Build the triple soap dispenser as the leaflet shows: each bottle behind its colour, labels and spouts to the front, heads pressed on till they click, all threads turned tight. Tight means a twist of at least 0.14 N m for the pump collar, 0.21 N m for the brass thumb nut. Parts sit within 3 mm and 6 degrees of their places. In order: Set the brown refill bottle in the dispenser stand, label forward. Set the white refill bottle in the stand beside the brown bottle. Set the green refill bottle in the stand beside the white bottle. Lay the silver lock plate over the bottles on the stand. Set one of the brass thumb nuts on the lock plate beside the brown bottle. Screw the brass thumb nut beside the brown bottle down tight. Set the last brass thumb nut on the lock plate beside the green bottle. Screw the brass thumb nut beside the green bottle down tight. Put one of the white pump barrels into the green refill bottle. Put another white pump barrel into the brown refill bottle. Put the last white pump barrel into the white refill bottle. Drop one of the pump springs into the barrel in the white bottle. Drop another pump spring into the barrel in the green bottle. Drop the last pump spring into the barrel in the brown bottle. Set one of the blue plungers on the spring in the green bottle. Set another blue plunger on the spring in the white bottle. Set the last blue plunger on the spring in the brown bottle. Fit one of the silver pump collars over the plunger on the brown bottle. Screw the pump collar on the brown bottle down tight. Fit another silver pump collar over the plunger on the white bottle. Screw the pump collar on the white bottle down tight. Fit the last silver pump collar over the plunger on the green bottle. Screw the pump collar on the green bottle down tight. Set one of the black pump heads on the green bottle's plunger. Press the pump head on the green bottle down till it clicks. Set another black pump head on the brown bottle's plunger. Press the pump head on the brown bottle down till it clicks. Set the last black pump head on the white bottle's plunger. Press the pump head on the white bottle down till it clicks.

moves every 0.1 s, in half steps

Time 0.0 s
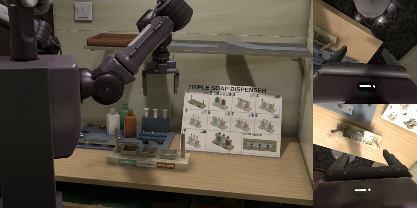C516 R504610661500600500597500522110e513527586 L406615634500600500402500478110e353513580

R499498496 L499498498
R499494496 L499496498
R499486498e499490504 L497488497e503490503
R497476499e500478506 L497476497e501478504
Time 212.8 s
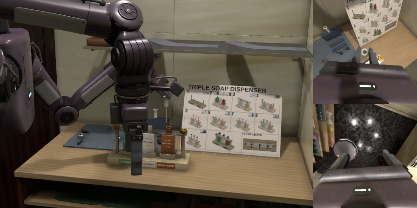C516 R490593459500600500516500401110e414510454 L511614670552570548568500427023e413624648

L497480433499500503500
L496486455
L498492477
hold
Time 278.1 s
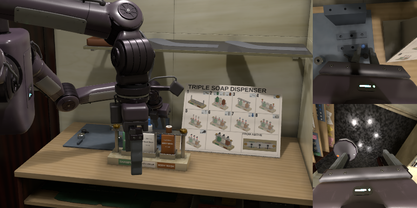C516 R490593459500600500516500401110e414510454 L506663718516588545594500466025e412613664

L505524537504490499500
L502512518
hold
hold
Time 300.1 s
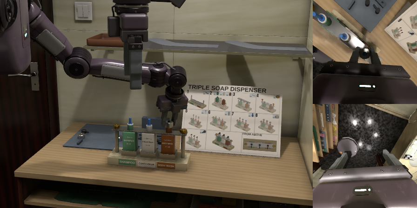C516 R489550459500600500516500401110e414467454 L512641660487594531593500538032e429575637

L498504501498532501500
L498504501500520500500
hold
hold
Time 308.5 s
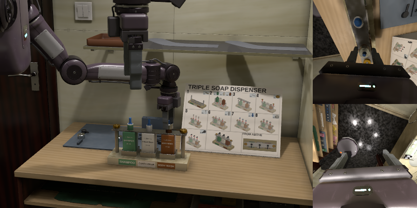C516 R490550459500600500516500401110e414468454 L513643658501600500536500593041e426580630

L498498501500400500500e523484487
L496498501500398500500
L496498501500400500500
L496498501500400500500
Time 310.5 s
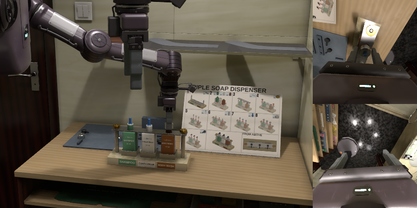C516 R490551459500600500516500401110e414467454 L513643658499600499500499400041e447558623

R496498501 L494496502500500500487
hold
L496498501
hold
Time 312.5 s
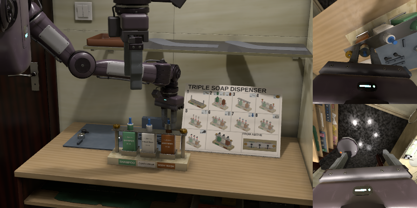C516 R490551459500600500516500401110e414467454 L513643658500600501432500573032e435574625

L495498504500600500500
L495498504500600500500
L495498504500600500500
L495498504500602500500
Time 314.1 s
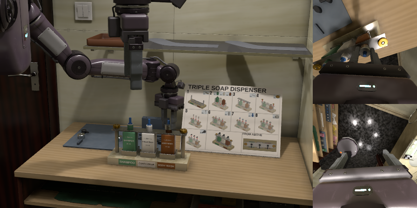C516 R490551459500600500516500401110e414468454 L513643658500600499574499433032e428577637

L495498504500518500500
L495498504500502500500
hold
L495498504500500500510
L495498504500498500509
hold
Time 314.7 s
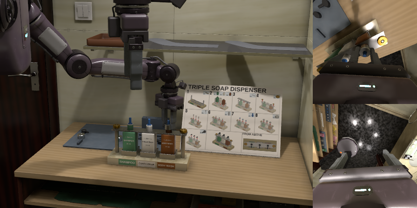C516 R490551459500600500516500401110e414468454 L513643658500600499571499430032e428576638

hold
hold
hold
L497498499500492500500
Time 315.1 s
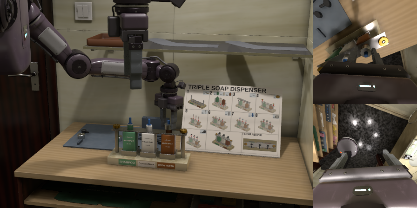C516 R490550459500600500516500401110e414468454 L512643658500600499572500430041e428576638

L499498498500458500500
L497500499500418500500
L496498499500402500500
L496498501502400499500
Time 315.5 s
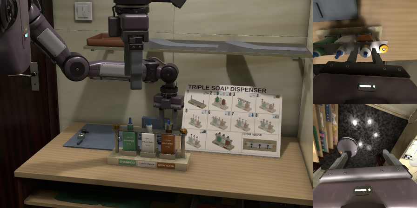C516 R490551459500600500516500401110e414468454 L513643658500600499597500476041e427578635

L498498501502400499500
L498498501500400500500
L498498501500400500500
L498500501500400500500
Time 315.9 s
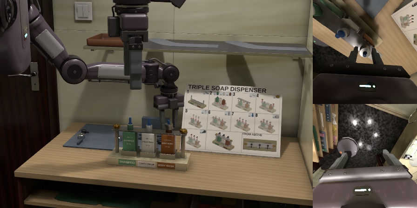C516 R490551459500600500516500401110e414468454 L513643658501600500586500551041e426580631

L497500503500400500500
L497498503500400500500
L496498501500400500500
L496498501500400500500e523484487
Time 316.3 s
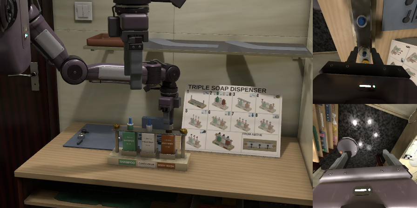C516 R490551459500600500516500401110e414468454 L513643658501600500525500597041e427580629

L498498501500400500500
L498498501501400502500
L496500501501400502500
L496498501502400499500
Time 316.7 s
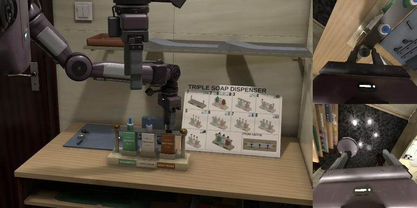C516 R490551459500600500516500401110e414467454 L513643658500600500449500586041e432576626

L496498501500400500500
L497498503500398500500
L496498501500400500500
L496498499500400500500
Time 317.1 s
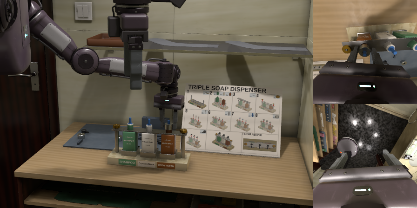C516 R490551459500600500516500401110e414467454 L513643658500600501403500525041e438570623

L496498501500400500500
L496498501500402500500
L496498501500400500500
L496498499500400500500
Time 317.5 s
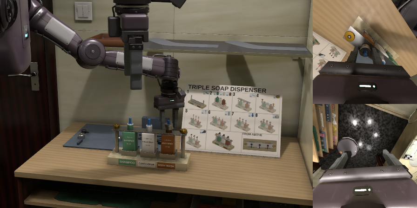C516 R490551459500600500516500401110e414467454 L513643658499600500414500449041e443564622

L496498501500400500500
L496496501500400500500
L496496501500400500500
L496498499500406500500
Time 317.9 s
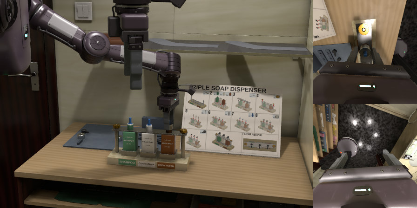C516 R490551459500600500516500401110e414467454 L513643658499600500474499403041e447559623

L496498501500442500500
hold
hold
L494498502500500500487
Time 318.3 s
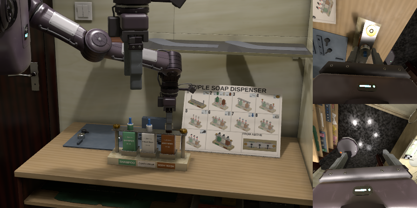C516 R490551459500600500516500401110e414467454 L513643658499600499500499400041e448557623

hold
hold
hold
hold
hold
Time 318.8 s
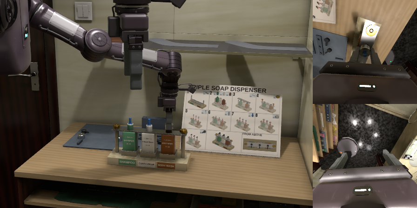C516 R490551459500600500516500401110e414467454 L513643658499600499500499400032e448557623

L496498501500508500500
L496498501500544500496
L496498501499582498500
L494498502499598498500
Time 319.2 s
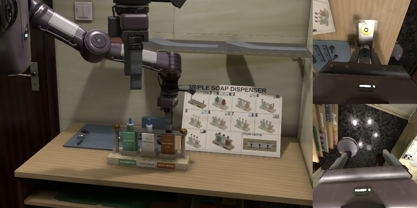C516 R490551459500600500516500401110e414467454 L513643658499600499467499406032e447559623

L494498502500600500500
L494498502500600500500e486520503
L495498504500602500500
L495498504500602500500
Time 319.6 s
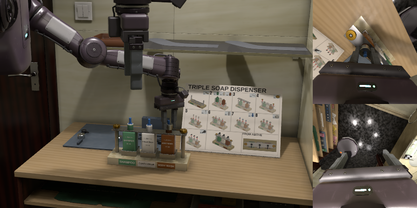C516 R490551459500600500516500401110e414467454 L513643658499600500410499456032e443564622

L495498504500600500500
L495498504500600500500
L495498504500602500500
L495498504500602500500
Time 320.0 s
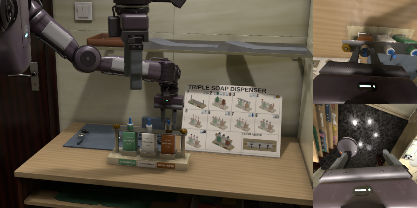C516 R490551459500600500516500401110e414467454 L513643658500600501405500532032e438570623

L495498504500600500500
L495498504500600500500
L495498504500600500500
L495498504500600500500
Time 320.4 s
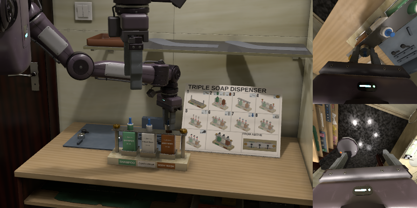C516 R490551459500600500516500401110e414467454 L513644658500600500456500590032e432576626

L495498504500602500500
L495498504500602500500
L495498504500600500500
L495498504500600500500
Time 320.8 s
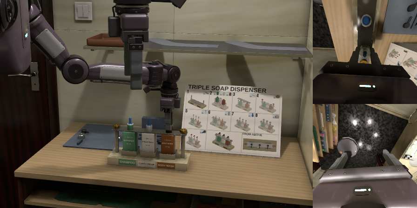C516 R490551459500600500516500401110e414467454 L513644658501600500532500595032e427579628

L495498504500600500500
L495498504500600500500
L495498504500600500500
L495498504500600500500
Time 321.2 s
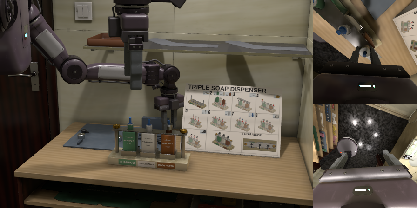C516 R490551459500600500516500401110e414467454 L513644658500600500589500545032e426580631

L495498504500600500500
L495498504500600500500
L495498504500602500500
L495498504500602500500
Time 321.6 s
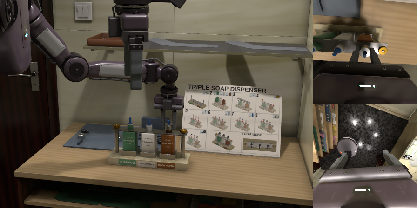C516 R490551459500600500516500401110e414467454 L513644658500600500595500468032e427578635

L495498504498592501500e516482520
L495498504498556501500
L494498502500518500500
hold
